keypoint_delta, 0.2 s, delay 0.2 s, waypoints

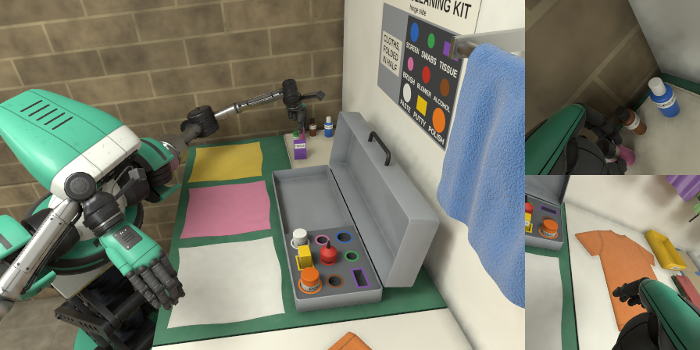R -256 534 475, 0 100 0, 82 0 -57, 96, tips 15 -12 123, 21 106 124, 4 106 125, -13 107 122, -28 104 102. L 91 655 1314, 1 100 0, -22 0 -97, 18, tips 15 -28 125, 23 -60 125, 6 -62 125, -10 -41 60, -21 -40 54. Base. Camera 707, -5 55 84, 100 10 0

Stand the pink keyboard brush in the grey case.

R500501499499499501499500501 L501460500501500514495500486t500493498i499504499m500503499r499499499l500499498 B500500499
